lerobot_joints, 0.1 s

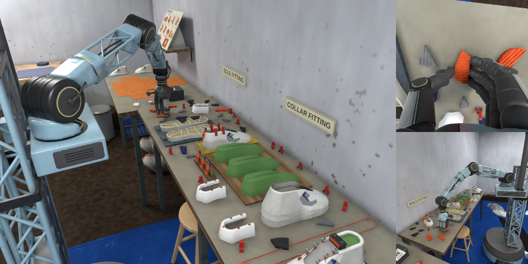R joints -37 70 22 61 -26 53 -25, 635 642 23, 0 0 -100, 6 100 0, 31, tips 0 -28 175, 30 26 178, 0 26 177, -30 26 177. Torso joints 626. Base. Camera 66 -983 717, 39 81 -44, 89 -45 -3
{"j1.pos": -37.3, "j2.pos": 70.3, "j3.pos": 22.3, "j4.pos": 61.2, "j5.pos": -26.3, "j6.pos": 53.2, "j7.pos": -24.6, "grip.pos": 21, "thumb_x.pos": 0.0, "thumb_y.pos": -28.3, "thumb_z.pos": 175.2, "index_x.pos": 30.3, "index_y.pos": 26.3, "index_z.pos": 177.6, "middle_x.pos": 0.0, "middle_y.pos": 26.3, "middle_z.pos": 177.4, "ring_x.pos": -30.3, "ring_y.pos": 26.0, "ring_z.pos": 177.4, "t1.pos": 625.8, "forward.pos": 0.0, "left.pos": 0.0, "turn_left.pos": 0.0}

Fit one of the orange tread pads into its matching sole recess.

{"j1.pos": -36.8, "j2.pos": 66.7, "j3.pos": 21.0, "j4.pos": 65.2, "j5.pos": -24.4, "j6.pos": 52.4, "j7.pos": -18.1, "grip.pos": 11, "thumb_x.pos": 0.0, "thumb_y.pos": -23.7, "thumb_z.pos": 174.2, "index_x.pos": 30.3, "index_y.pos": 24.0, "index_z.pos": 177.0, "middle_x.pos": 0.0, "middle_y.pos": 24.0, "middle_z.pos": 176.9, "ring_x.pos": -30.3, "ring_y.pos": 23.8, "ring_z.pos": 176.8, "t1.pos": 625.9, "forward.pos": 0.0, "left.pos": 0.0, "turn_left.pos": 0.0}
